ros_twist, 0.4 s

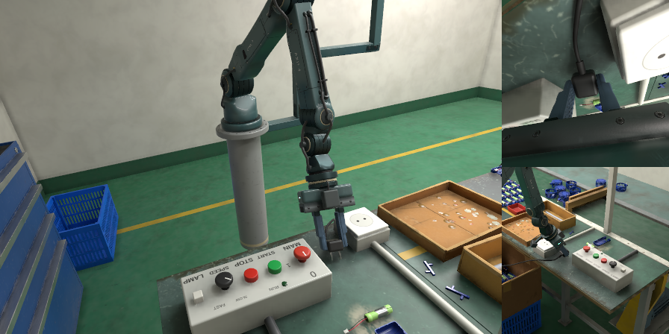R 498 26 36, 52 -11 -85, 22 98 1, 33. Camera 941 -285 490, -86 27 -44, 35 93 -9

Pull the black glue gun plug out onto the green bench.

twist: {linear: {x: -0.001, y: 0.000, z: -0.007}, angular: {x: 0.00, y: -0.01, z: 0.00}}
gripper: {position: 0.030}
